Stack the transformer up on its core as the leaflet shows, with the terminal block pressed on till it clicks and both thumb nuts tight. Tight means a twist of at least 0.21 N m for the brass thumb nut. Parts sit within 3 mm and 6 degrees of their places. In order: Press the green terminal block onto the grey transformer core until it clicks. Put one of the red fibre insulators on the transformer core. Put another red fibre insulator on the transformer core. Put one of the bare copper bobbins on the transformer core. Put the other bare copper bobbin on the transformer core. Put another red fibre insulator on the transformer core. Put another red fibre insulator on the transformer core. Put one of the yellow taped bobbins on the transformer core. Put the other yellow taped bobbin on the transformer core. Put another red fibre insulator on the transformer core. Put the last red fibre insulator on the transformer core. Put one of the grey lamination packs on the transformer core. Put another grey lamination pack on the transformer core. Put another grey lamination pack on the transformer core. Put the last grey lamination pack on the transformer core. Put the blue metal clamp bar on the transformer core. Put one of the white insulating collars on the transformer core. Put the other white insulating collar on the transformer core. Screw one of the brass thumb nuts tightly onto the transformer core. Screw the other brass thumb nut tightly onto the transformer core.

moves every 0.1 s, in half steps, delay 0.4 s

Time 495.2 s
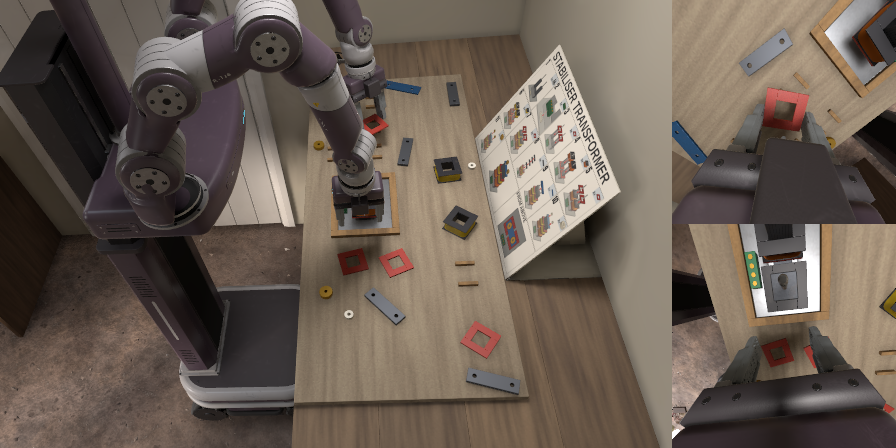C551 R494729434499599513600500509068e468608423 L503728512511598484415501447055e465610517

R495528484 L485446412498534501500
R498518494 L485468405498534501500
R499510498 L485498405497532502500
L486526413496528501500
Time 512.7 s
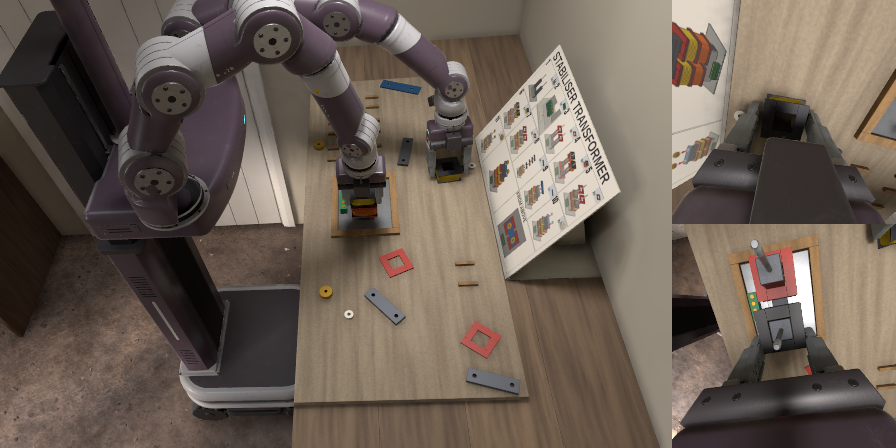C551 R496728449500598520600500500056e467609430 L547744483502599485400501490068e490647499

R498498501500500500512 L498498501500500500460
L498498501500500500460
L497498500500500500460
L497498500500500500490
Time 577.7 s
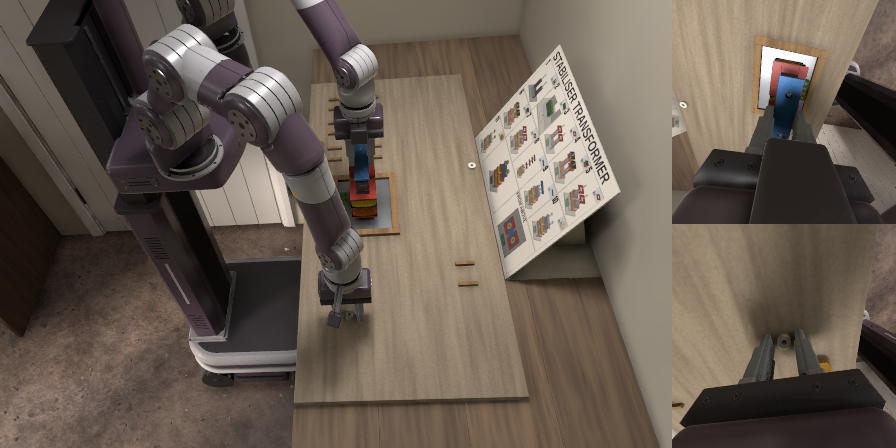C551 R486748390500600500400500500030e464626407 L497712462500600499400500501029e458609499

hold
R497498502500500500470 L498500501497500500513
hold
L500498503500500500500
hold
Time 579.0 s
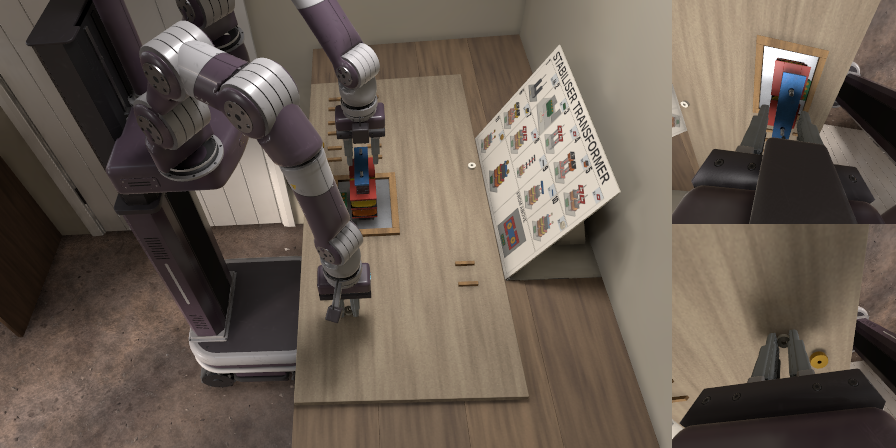C551 R487743392501600500400501500017e463622409 L499710463501600498400501499042e458609500

R513450592 L566520526495462494500
R511452593 L566524526494462492500
R512454595 L563528526494462492500
R511456596 L561532525492462493500
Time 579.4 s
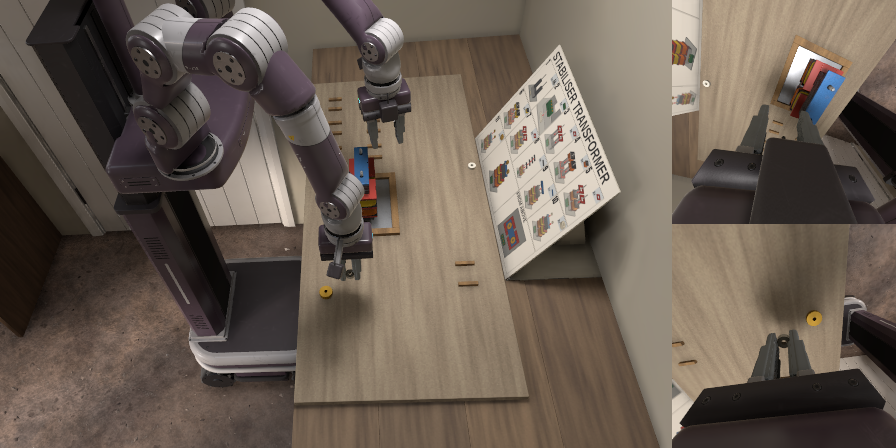C551 R489730406501600499400501500017e461610421 L513704468504600497403503478042e463609504

R510456595 L561536525492462493500
R512456591 L563536526492462493500
R511460583504500502500 L562534524492462493500
R510466575 L562534524491462494500
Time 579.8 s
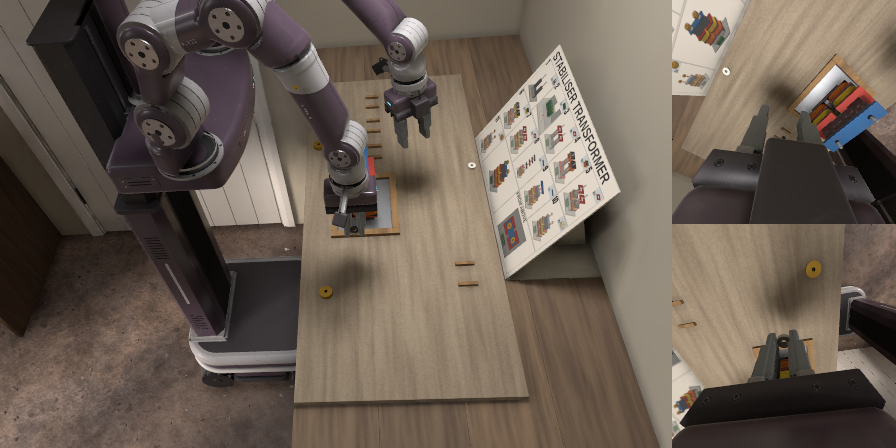C551 R492720425501600499400501500017e457602434 L527709473509599495413506452042e471615506

R508470561 L562534524491462494500
R505476551 L562536524491462494500
R503482538 L562536524491464494500
R502488526 L559540524491468494500
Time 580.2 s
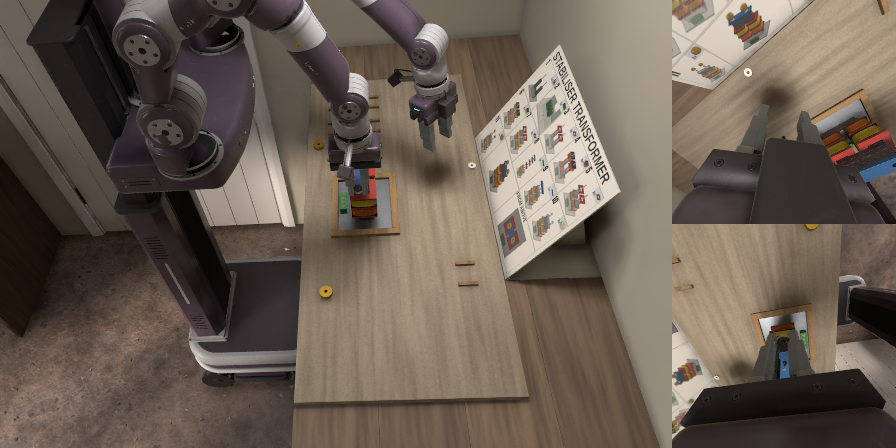C551 R495711443500600500400500500017e454597445 L541716478514599493430505429042e478625509

R501492514 L550542521494478495500
L538542514496490495500
L521536509498496497500
L510526503
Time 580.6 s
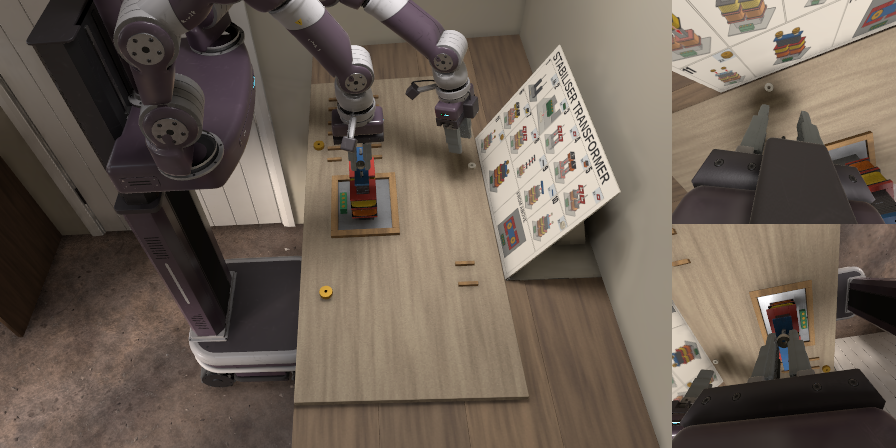C551 R496706454500600500400500500017e452595449 L554724483519598491451502413042e485637511

L503514500
hold
L497500500
hold
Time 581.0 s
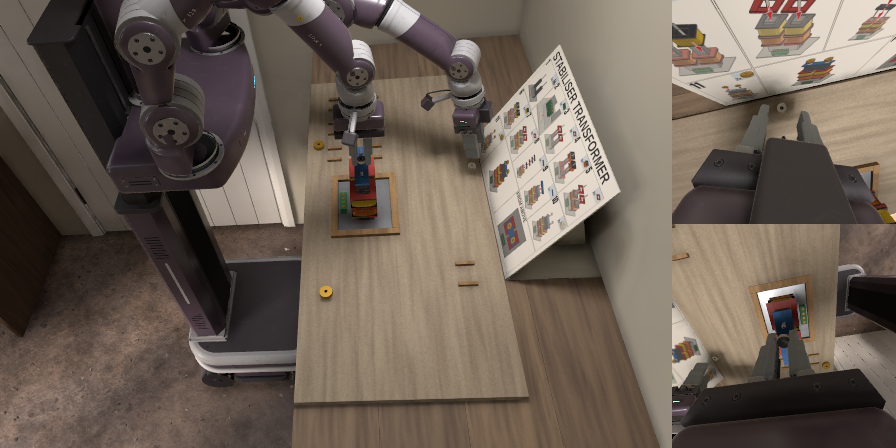C551 R497705455500600501400500500017e452594450 L563733487521597490461499408042e489651514

hold
hold
hold
hold
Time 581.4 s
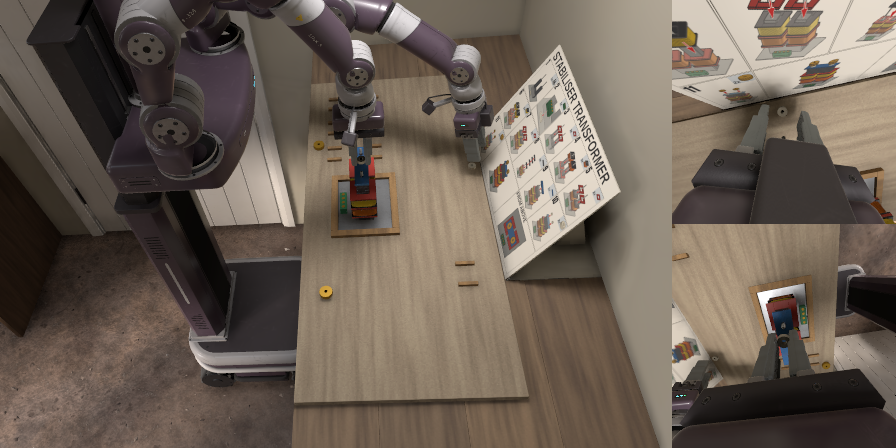C551 R497705455500600501400500500017e452594450 L563735487522597490461499408042e490653514

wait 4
R498508497 L496508501500500500488
R496518491 L496520501
R497520490499500498500 L498528501
R498518494 L498528501
R498514497 L498526501
R497512500 L498526501
R497512502 L497524502
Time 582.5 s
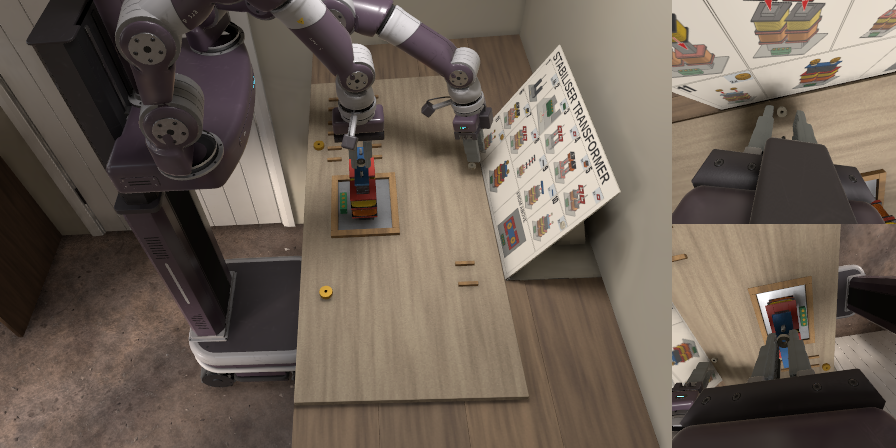C551 R497707454500600501400500500017e453595450 L563737487522597490461500408030e490655513

R498514501 L496518501
R498514501
R498514501 L498500501
hold
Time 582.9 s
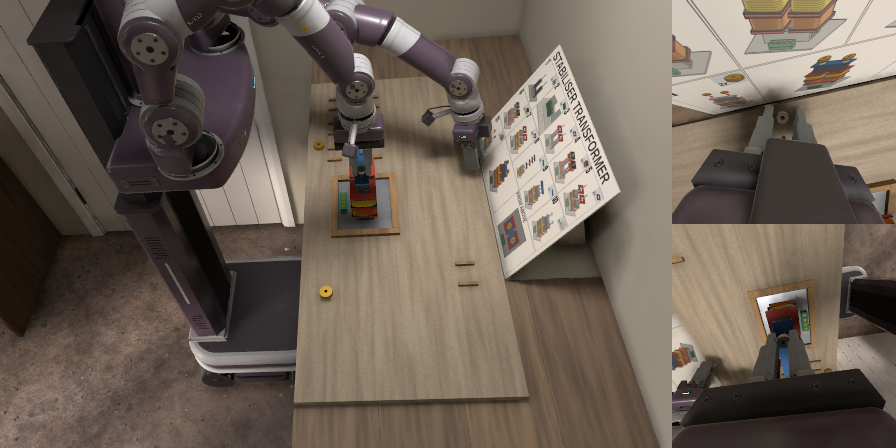C551 R497711453500600501400500500017e455597449 L563743487522597490461499408030e490662513

hold
hold
R498498501500500500523 L496498501499500498470
hold
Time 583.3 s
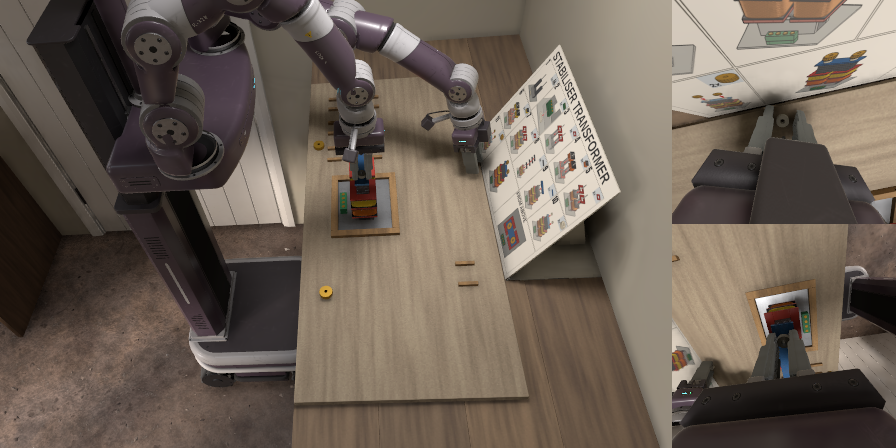C551 R497714453500600500400500500017e457599450 L563746487522597490461500408030e490664513

hold
R496498501
R495492496 L496488501
R492478489 L492470499
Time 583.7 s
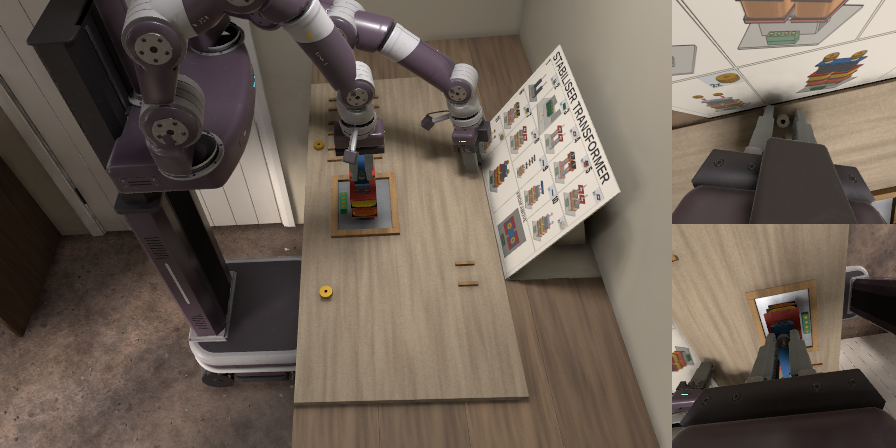C551 R497715454500600500400500500034e457599450 L563746487522597490461499408017e490664513

R484474465500496500500 L475450493
R470484435500490500500 L449436488
R461502412498484501500 L423432482501500502500
R456516403498478501500 L406436477
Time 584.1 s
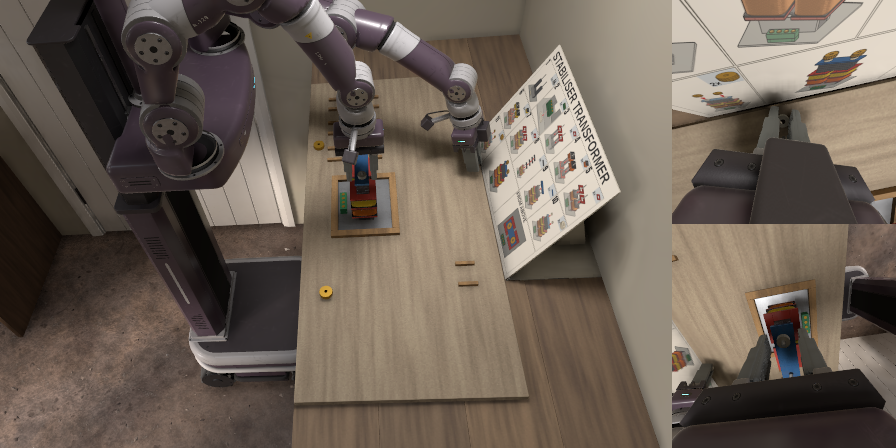C551 R496714453500600501400500500040e457599449 L563745487523597490461499408017e490662513

R455528401498476501500 L400442474
R458538405497476500500 L400446474
R460546408497476500500 L400446474
R461550412497476500500 L401446476
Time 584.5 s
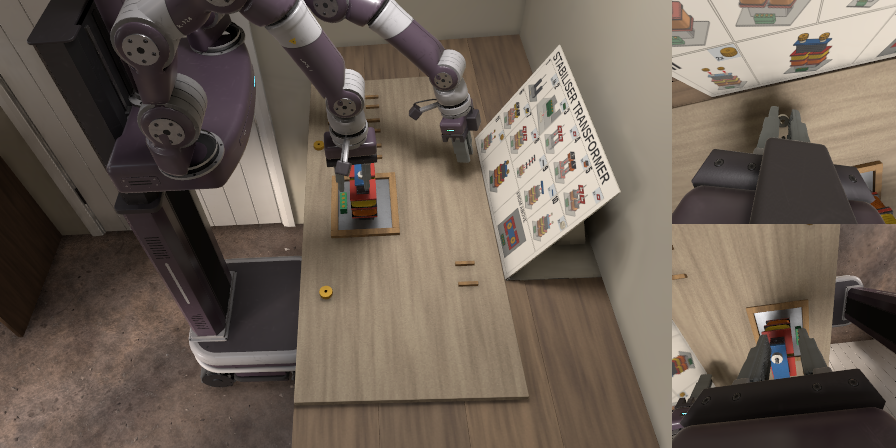C551 R492711444500600501400500495040e452596443 L557736485524597489461499408017e485641512

R464552420497478500500 L401446476
R468550432497482500500e508540447 L402448475502500503500
R475546446497488500500e508540457 L408450476
R481542464497494500500e508538467 L417456479e464474499
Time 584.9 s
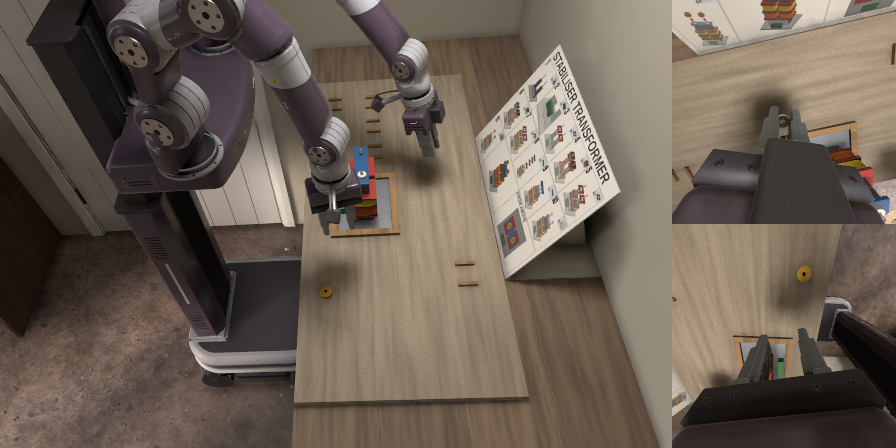C551 R483719421500600501403500476040e453599431 L534722478524597489461500408017e473621509

R490536480 L429462485e457460499
R494526492 L445468489e464468502
R499514498 L459476491e474478502
R498506501 L471486494e483490500
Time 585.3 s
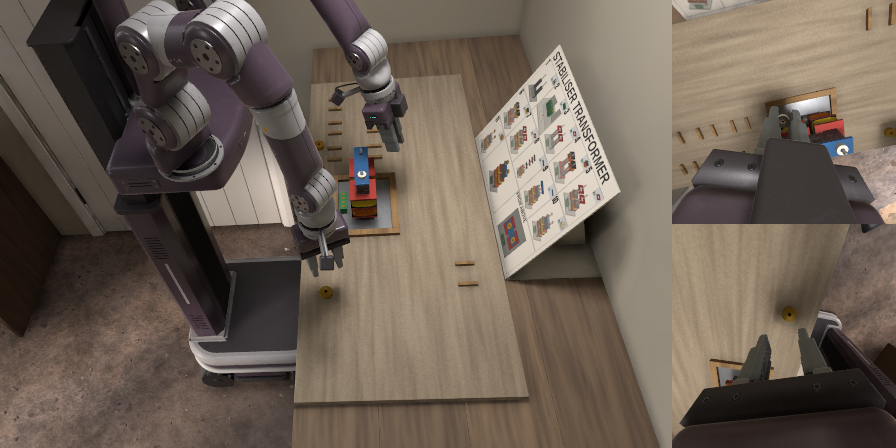C551 R476730406500600502407500464040e455608420 L514711472523597490461500408017e459608508

L483490497e490494500
L493496500e497498500
Le500500500
hold
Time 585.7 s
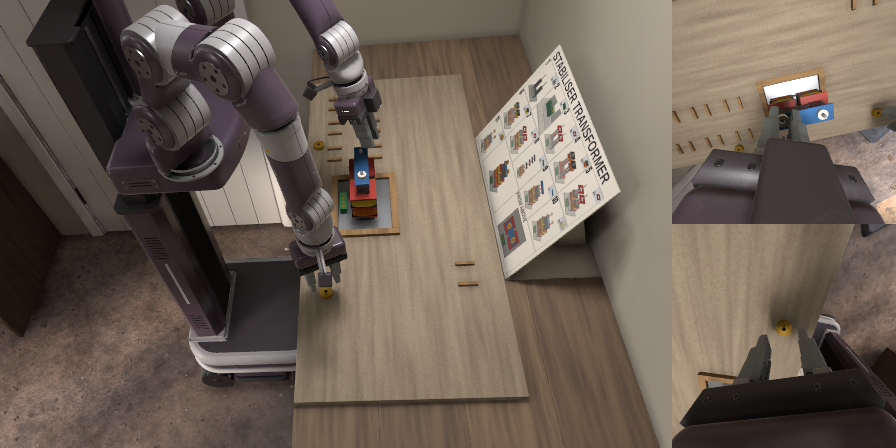C551 R475736403500600501407500463040e457612416 L502705469523597490461500408017e451601508

L497498502
hold
hold
R497498502
hold
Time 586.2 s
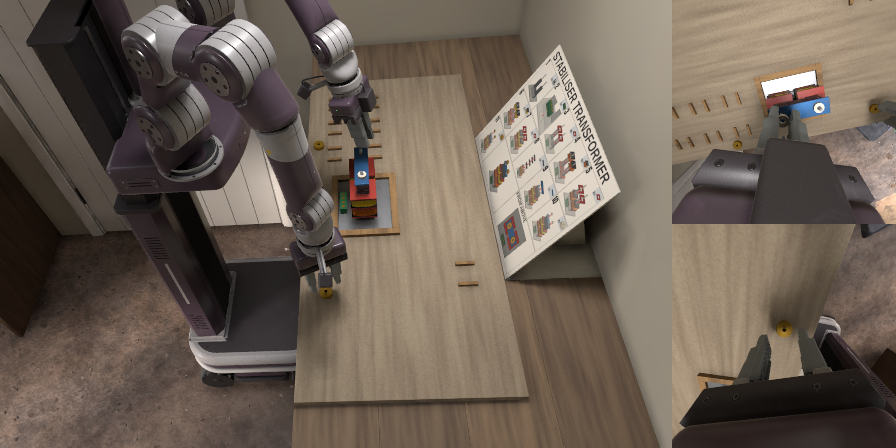C551 R475736403500600500407500463040e457613416 L500704469522597490461500408017e450600508

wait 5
L498500504
hold
hold
hold
hold
L498498501
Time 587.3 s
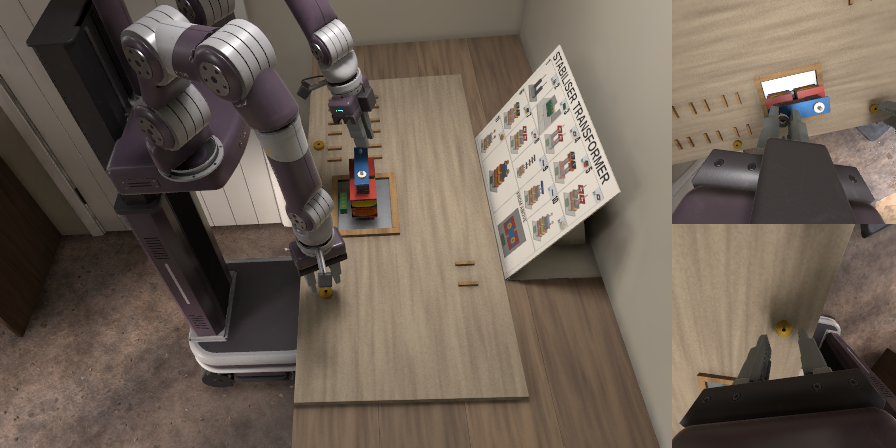C551 R475736403500600500407500463040e457613416 L500704469522597490461500408017e449600508

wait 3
R498516501500498500500 L495506504
R498532501498498501500 L492514503499500498500
R498540501 L492518503
R500540503 L494516502
R498532504 L495512504
R497520502 L497510502
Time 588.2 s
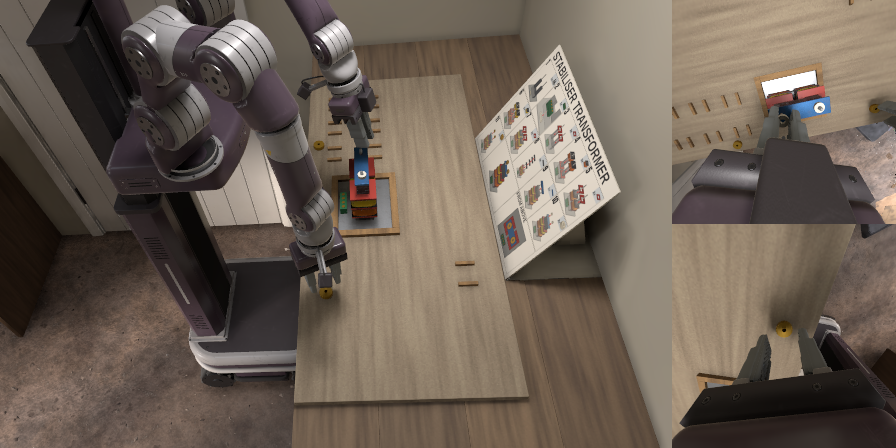C551 R475738403500600500407500462040e457614415 L500704469522597490461500408017e450601508

L498512504
R497500502 L497516502
L498516501
L498514501
